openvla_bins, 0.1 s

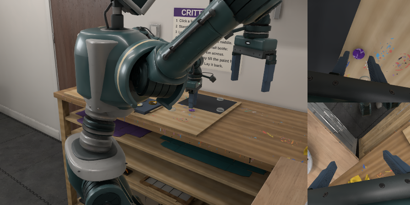R 266 -59 768, -2 94 34, -42 -31 85, 110. L 189 7 1336, -2 94 33, -43 29 -85, 44. Base. Camera 500, 2 -94 -34

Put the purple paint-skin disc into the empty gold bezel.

128 128 128 128 128 128 255 128 132 130 128 128 128 102 128 128 128
